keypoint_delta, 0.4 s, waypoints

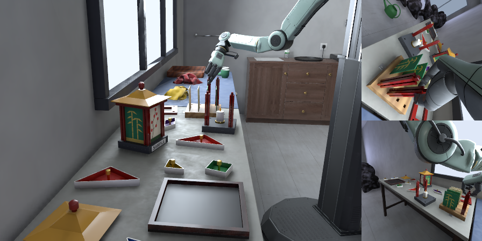R 164 340 1807, -44 90 5, -12 0 -99, 7, tips 19 36 149, 21 73 151, 8 52 89, -13 48 80. Base. Camera 515, 0 30 95, 100 0 0

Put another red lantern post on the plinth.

R500488500499501493501501508t501507498i501493497m500500495r500500494 B500500500
